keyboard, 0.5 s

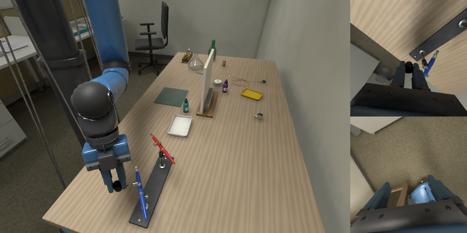R -673 371 8, 3 99 -12, -88 9 46, 94. L -153 421 260, 8 96 -25, 95 1 31, 21. Base. Camera 1353, -1 62 78, 100 2 0

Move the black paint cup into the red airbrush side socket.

L> r18 w25 q3 x21
